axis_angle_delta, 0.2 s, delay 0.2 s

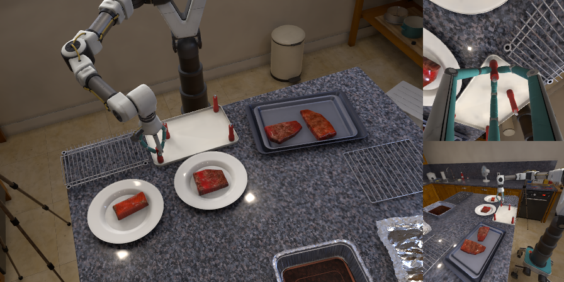R 597 -192 64, -9 3 -100, -96 -28 7, 14, tips 0 -12 197, 11 9 198, -11 8 198. Base. Camera 1707 -80 1258, -68 6 -73, 16 98 -7

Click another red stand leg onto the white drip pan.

position: 0.1 -0.1 -0.1; rotation: -0.33 -0.37 -0.87 0.1; gripper: 1.4; thumb: 0.0 -0.1 0.0; index: 0.1 0.0 0.0; middle: -0.1 0.0 0.0
